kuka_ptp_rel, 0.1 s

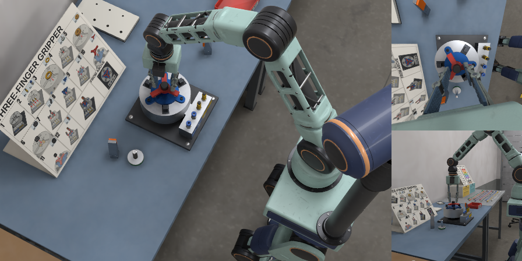R joints 14 31 10 102 -7 48 73, 520 -53 162, 0 0 -100, -96 -27 0, 40. Torso joints 408. Base. Camera 49 682 1849, 17 -35 -92, -89 -47 1

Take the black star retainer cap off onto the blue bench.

PTP_REL {A1 0.12, A2 0.02, A3 0.09, A4 0.03, A5 0.07, A6 0.05, A7 -0.18}
